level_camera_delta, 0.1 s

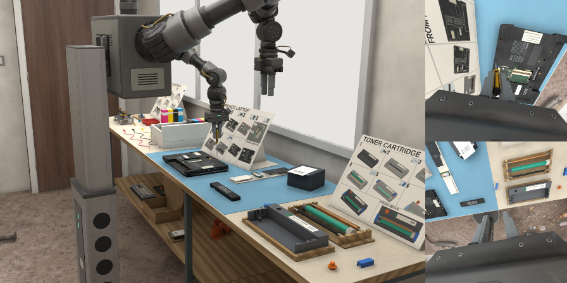R 194 216 1611, 0 100 0, 48 0 -88, 30. L 21 504 2160, 0 100 1, -92 1 -40, 14. Base. Camera 1457, 0 24 97, 100 0 0

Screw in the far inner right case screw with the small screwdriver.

R501500501 L499498501499497500486 B500500500
